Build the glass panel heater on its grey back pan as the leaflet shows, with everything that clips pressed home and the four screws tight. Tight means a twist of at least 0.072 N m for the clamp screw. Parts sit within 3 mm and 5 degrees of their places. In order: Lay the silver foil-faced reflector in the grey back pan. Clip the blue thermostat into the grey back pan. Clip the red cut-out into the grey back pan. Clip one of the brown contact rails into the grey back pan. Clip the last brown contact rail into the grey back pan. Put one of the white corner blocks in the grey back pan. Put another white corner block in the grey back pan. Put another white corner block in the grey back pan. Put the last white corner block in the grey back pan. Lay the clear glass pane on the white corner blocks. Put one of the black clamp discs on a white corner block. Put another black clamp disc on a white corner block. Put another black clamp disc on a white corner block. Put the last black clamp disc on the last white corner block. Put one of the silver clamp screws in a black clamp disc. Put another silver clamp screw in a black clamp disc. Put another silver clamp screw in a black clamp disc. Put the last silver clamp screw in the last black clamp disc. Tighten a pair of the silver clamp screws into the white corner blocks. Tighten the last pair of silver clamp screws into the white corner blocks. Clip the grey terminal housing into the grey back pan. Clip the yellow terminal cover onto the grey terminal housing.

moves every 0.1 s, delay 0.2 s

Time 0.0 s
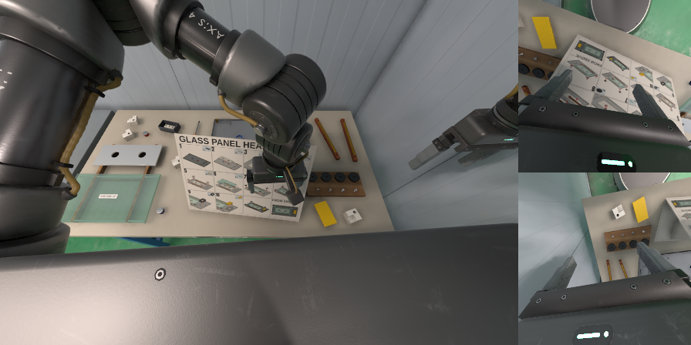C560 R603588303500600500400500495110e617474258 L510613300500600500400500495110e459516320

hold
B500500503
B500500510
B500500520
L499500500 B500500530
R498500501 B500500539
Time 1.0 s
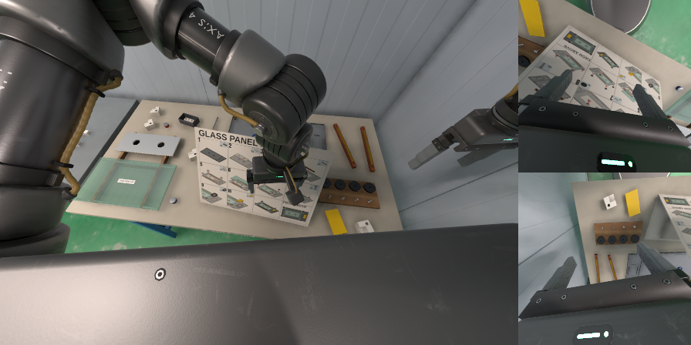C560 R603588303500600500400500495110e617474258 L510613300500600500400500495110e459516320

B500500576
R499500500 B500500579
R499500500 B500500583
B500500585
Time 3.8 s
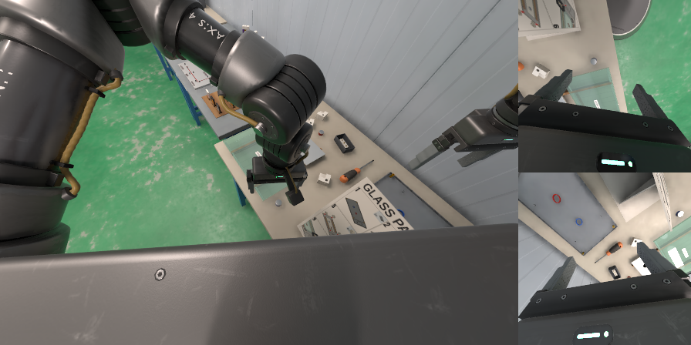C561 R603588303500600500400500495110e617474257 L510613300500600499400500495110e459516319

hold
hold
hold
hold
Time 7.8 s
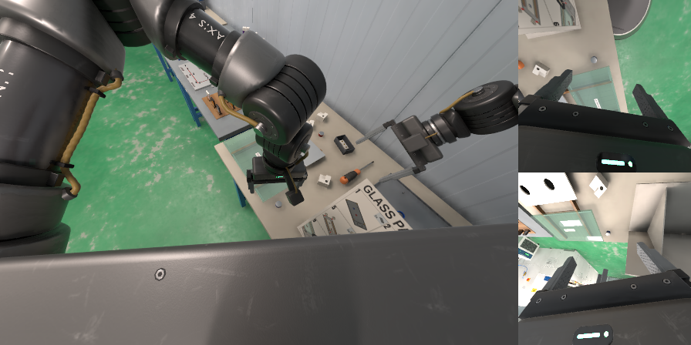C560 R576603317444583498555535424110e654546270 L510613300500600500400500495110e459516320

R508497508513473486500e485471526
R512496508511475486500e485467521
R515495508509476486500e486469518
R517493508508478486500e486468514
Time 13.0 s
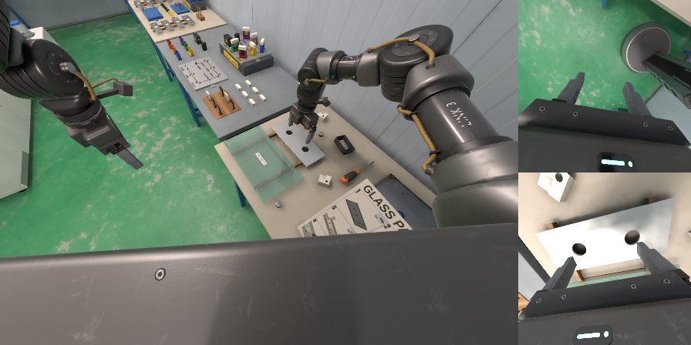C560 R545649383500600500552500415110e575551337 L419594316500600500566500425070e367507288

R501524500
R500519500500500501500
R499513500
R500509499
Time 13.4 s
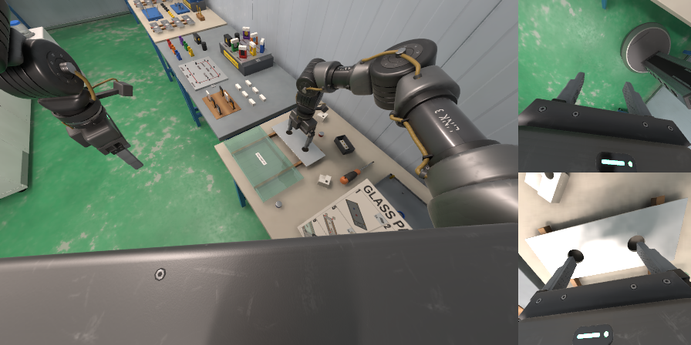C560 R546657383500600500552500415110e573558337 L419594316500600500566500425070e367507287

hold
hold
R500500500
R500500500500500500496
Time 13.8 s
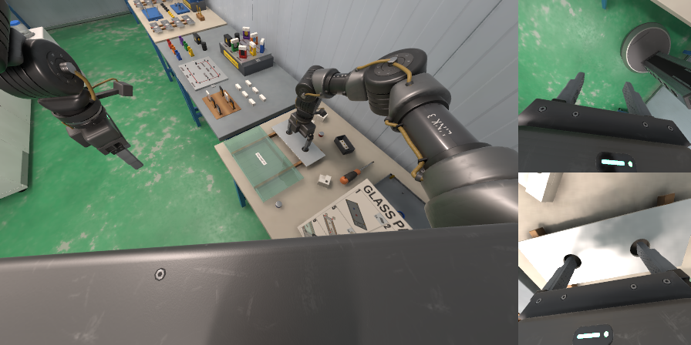C560 R546660383499600500552500415110e573559336 L419594316500600500566500425070e367507287

hold
hold
R500500500500500500496
hold
R500500500500500500496
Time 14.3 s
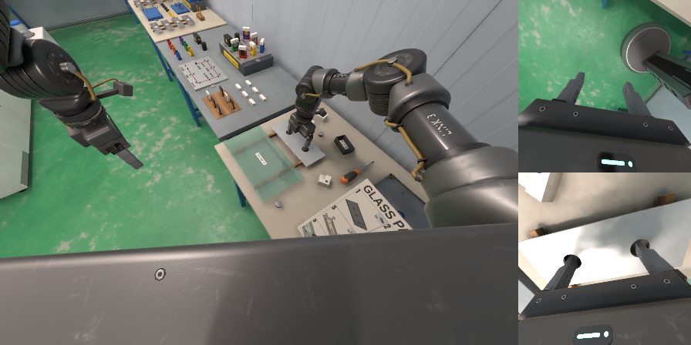C560 R546660383499600500552500415102e573559336 L419594316500600500566500425070e367507287

hold
R500500500500500500496
hold
R500499500500500500496
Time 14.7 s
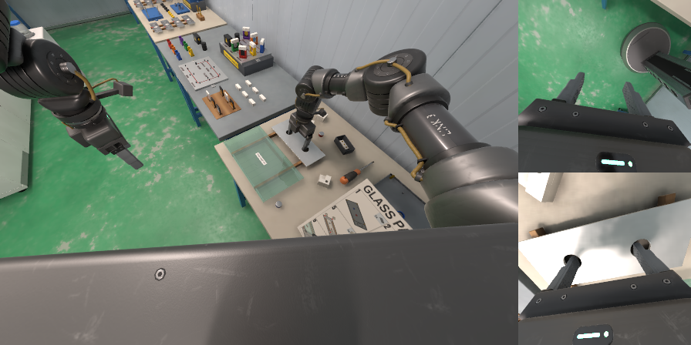C560 R546661383499600500552500415094e573560336 L419594316500600500566500425070e367507287

hold
R500499500500500500496
hold
R500500500500500500496
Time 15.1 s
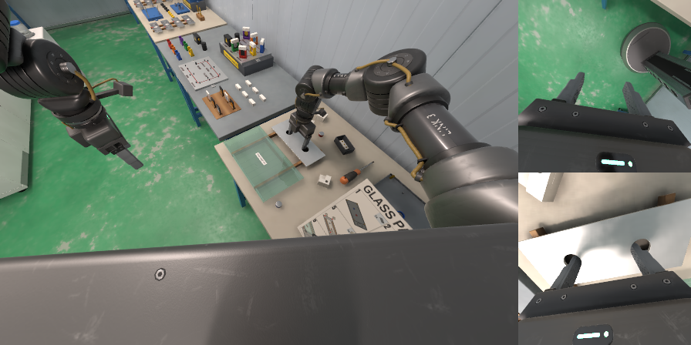C560 R546660383499600500552500415087e573559336 L419594316500600500566500425070e367507287

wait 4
R500495500
R500490500
R500481500
R500477499
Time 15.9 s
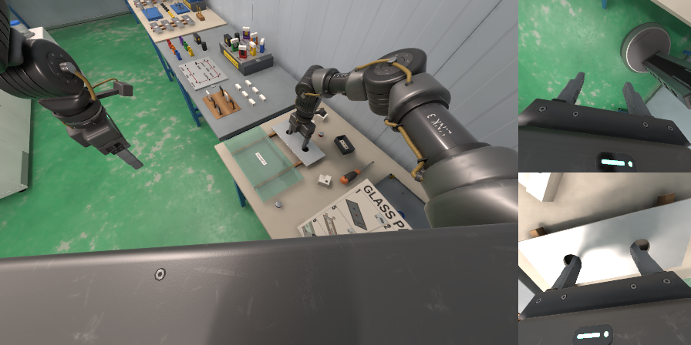C560 R545659383499600500552500415087e573558336 L419594316500600500566500425070e367507287

R500478499
R500484499
hold
R500497500
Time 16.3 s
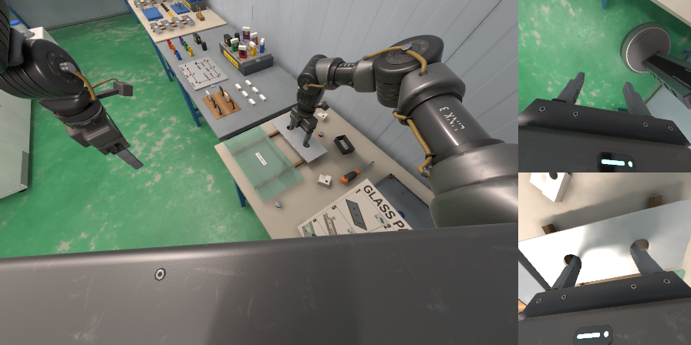C560 R546652383499600500552500415087e575553337 L419594316500600500566500425070e367507288

hold
hold
B495500495
B483500482
R502499499 B467501465
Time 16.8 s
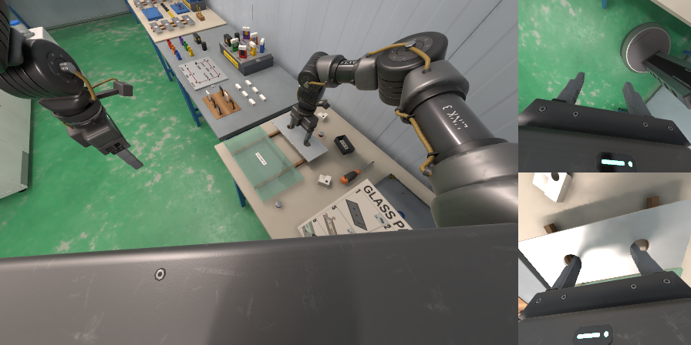C560 R546651383499600500552500415087e576553336 L419594316500600500566500425070e368507287

L503497495 B456502453
R505496494 L505496493 B454502451
B460502458
B475501474
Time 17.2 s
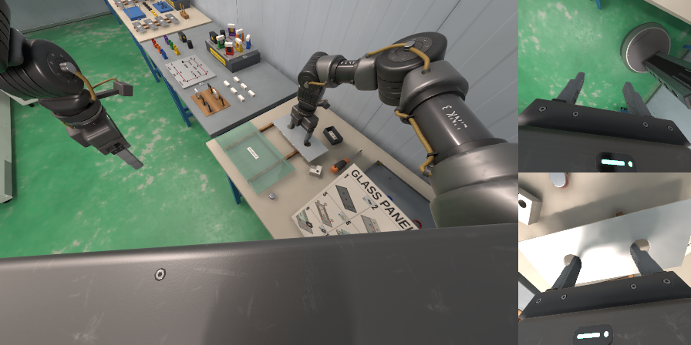C561 R546651382500600499552500415087e578553332 L419594316500600500566500425070e369506287

R495502505 L495504506
R493503507 L494505507
L496503505
R500500500
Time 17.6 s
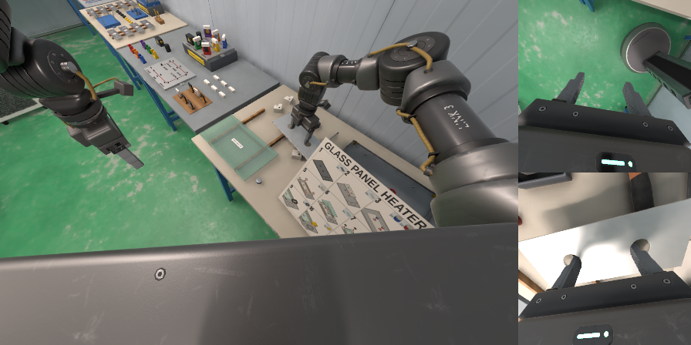C560 R546651383499600500552501415087e575553338 L419593316500600501566501425070e367507289

hold
hold
hold
hold
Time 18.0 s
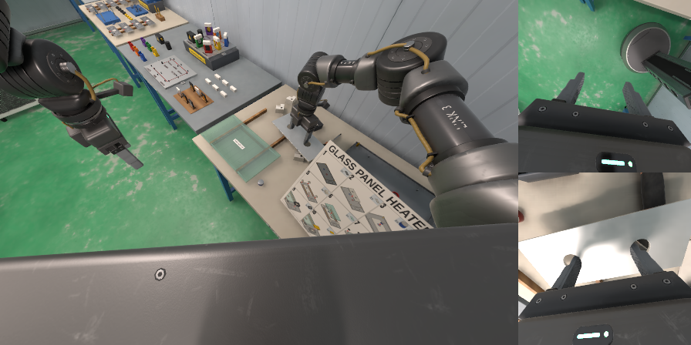C560 R545651383499600500552500415087e575553337 L419593316500600500566500425070e367507288

R501500500
R505499496
R512498491
R519499486500499500500
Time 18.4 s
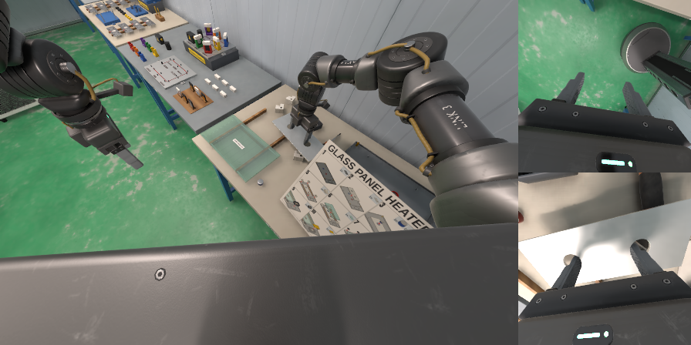C561 R546651382500600499552500415087e577552336 L419594316500600500566500425070e368506287

R528499481500498500500
R535500476500497500500
R542500471
R547499468499497500500
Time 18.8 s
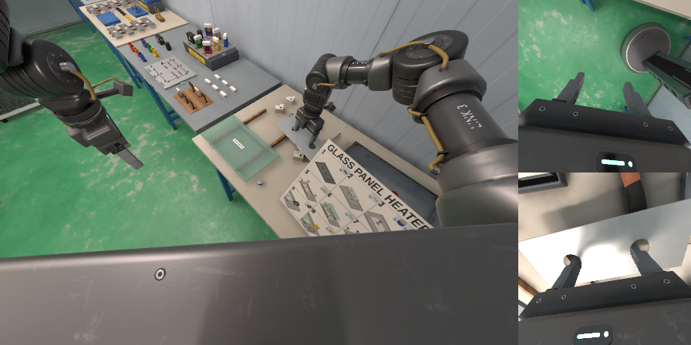C560 R554651377500600500553500415087e589551334 L419594316500600500566500425070e367507287

R549498466499497500500
R549499466499497500500e550492476 Le500500500
R549500465500497500500e549492473
R549500466500497500500
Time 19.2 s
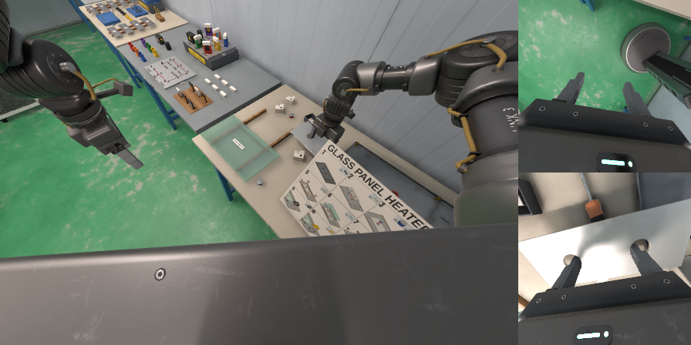C560 R571651365499600500557500418087e609548326 L419594316500600500566500425070e367507288

R549499466500497500500e548501466
R549500465499498500500e547505463
R549500466499498500500
R548500466500497500500e540507458
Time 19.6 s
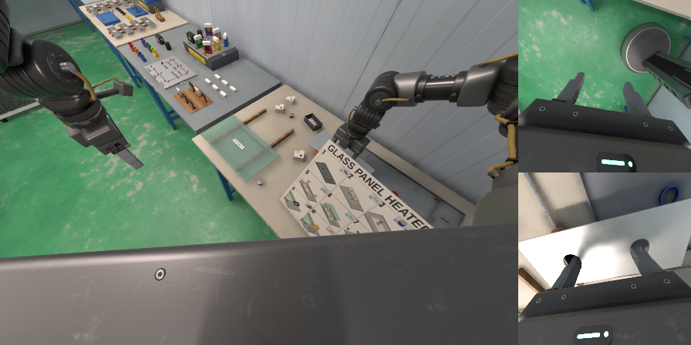C560 R590651352499600500560500420087e627548313 L419594316500600500566500425070e367507288

R548499467500497500500e540506455
R547499467500497500500e536505454
R544500469
R539502473500498500500
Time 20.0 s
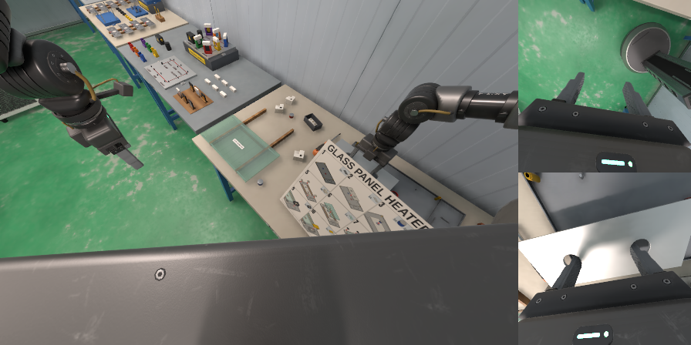C560 R608651339499600500563500422087e642550296 L419594316500600500566500425070e367507287

R532505478500498500500
R524509483
R516512489
R509512493499499499500
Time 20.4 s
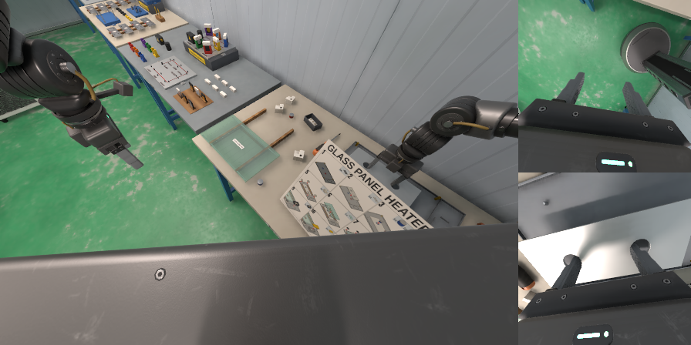C560 R622652329499600500565501424087e649551283 L419594316500600500566500425070e367507288

R504509498
R501506500e500507498
Re501506497
hold
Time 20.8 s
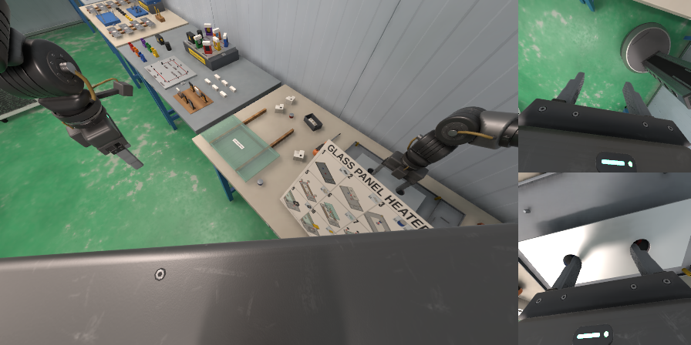C560 R625657326500600499566499425087e650553282 L419594316500600500566500425070e367507287

hold
hold
hold
hold
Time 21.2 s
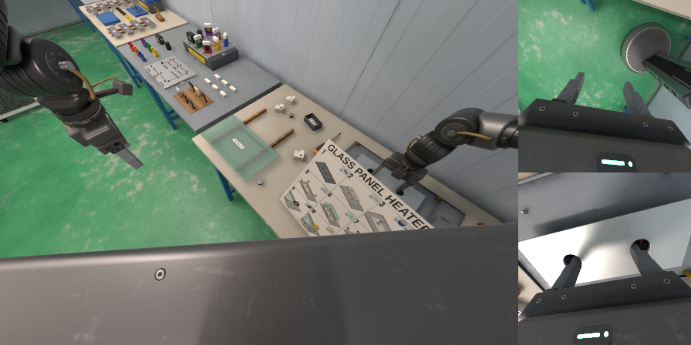C560 R626657326500600499566500425087e650554282 L419593316500600500566500425070e367506287

hold
hold
R499502500501501501500
R499505501
R500509501
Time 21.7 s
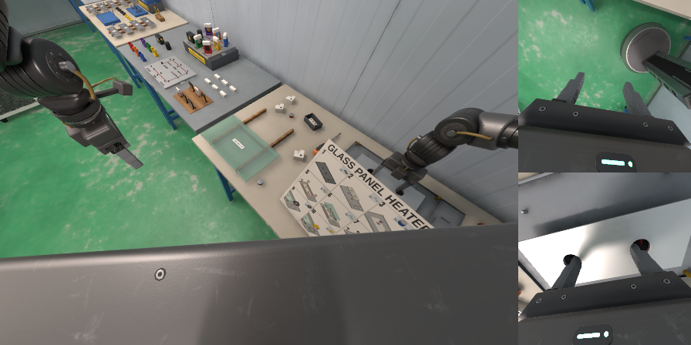C560 R625657326499600499566500425087e650554282 L419593316500600500566500425070e367506287

R500511500
R500510500
R499507500
R500505500
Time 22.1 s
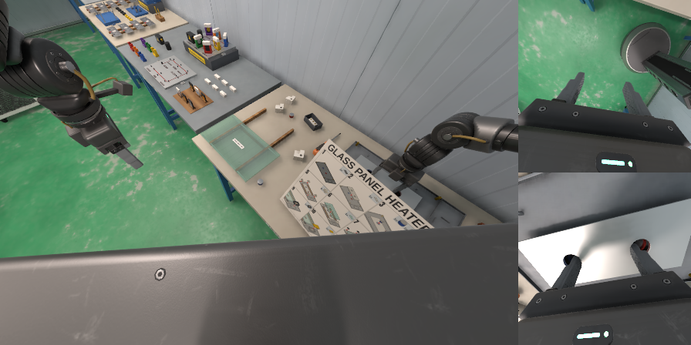C560 R625661327499600500565501424087e649556283 L419593316500600500566500425070e367506287

R500503499
R500501500
hold
R500500500
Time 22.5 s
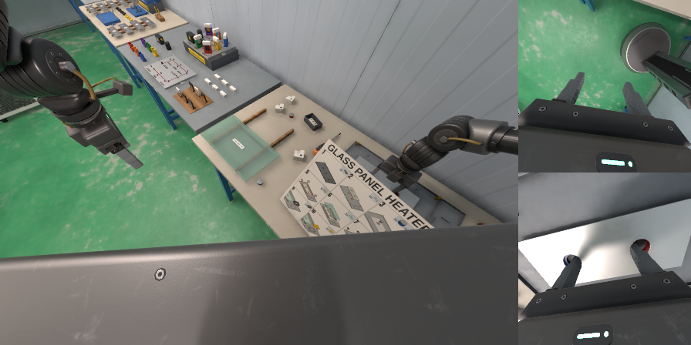C560 R625663327499600500565501424087e649556283 L419593316500600500566500425070e367506287

hold
hold
R500500499500500500514
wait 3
R500498500
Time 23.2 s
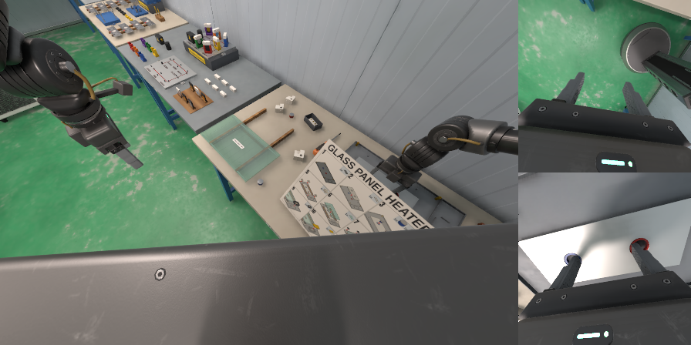C560 R625663327499600500565500424101e649556283 L419593316500600500566500425070e367506287

R500496500
R499490501
R498482501
R494476503500500500496
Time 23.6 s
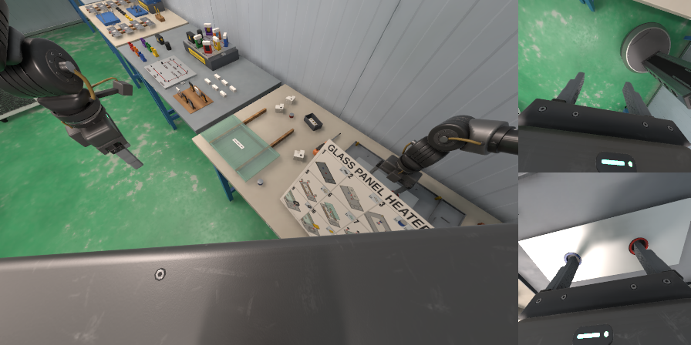C560 R625662326499600500565500424101e649556283 L419593316500600500566500425070e367506287

R488474506
R477477511
R466484517
R456492522500499500500e479494538
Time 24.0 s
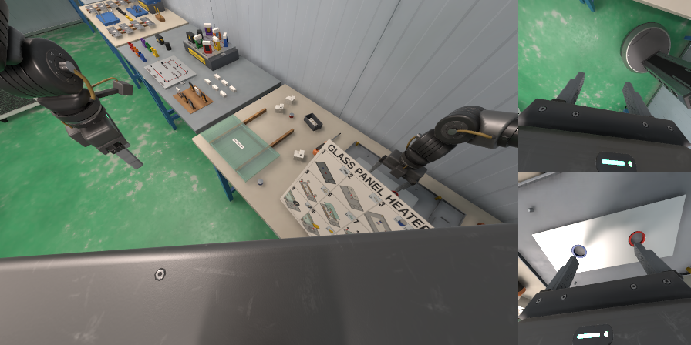C560 R622653328499600500565501424101e649553284 L419593316500600500566500425070e367506288

R449497526
R444498528500499500500
R443500527500499500496
R442499528
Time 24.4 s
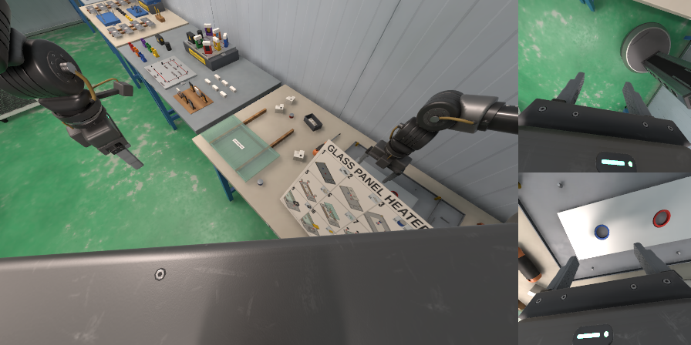C560 R606651337499600500566501425097e640552299 L419594316500600500566500425070e367507288

R443499527500499500496
R443499527e455500539
R443500525500499500496e452500537
R442499521e452502533
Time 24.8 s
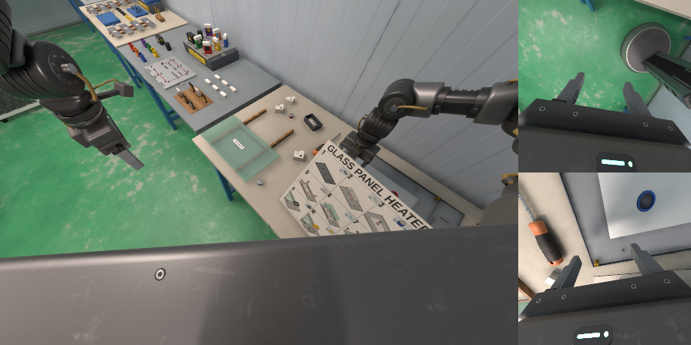C560 R584650348499600500567500425089e624553316 L419594316500600500566500425070e367507288

R440498517501499500496e451501529
R439499509
R438499502500499500496
R439500493500499500500
